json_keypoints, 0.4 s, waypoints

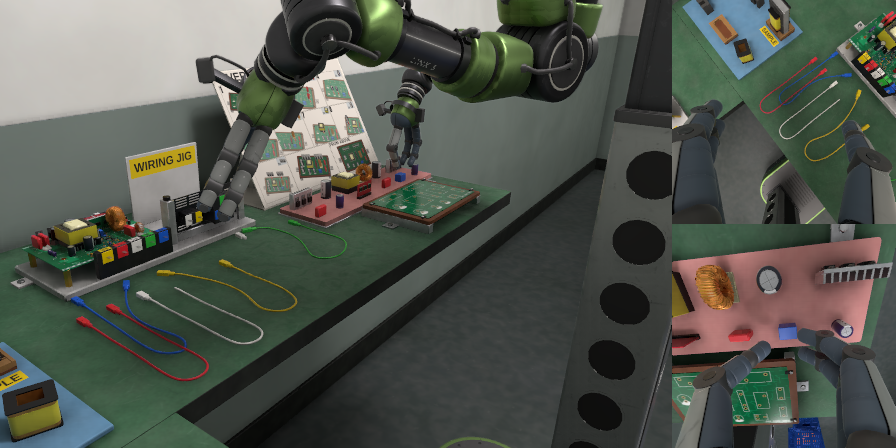R 455 -234 65, 2 2 -100, 0 -100 -2, 29, tips 0 -23 145, 12 23 146, -12 23 146. L 283 488 214, 30 40 -87, 73 -68 -6, 126, tips 0 75 145, 12 -74 147, -12 -74 147. Base. Camera -206 908 418, 56 -74 -37, -80 -60 1
{"right": {"points": [452.7, -236.3, 184.5, 455.4, -209.9, 65.0, 455.5, -259.0, 64.2], "thumb": [0.0, -23.5, 145.1], "index": [11.5, 22.8, 146.2], "middle": [-11.5, 22.8, 146.2]}, "left": {"points": [247.2, 440.0, 317.8, 336.6, 438.7, 209.4, 229.4, 537.5, 218.3], "thumb": [0.0, 75.2, 145.4], "index": [11.5, -74.1, 146.5], "middle": [-11.5, -74.1, 146.5]}, "base": [0.0, 0.0, 0.000]}

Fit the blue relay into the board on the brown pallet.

{"right": {"points": [459.4, -238.7, 154.6, 459.3, -214.1, 34.6, 459.3, -263.2, 34.6], "thumb": [0.0, -23.6, 145.0], "index": [11.5, 22.9, 146.2], "middle": [-11.5, 22.9, 146.2]}, "left": {"points": [246.2, 440.3, 317.7, 335.8, 439.1, 209.5, 228.5, 537.9, 218.1]}, "base": [-0.2, 0.0, 0.000]}
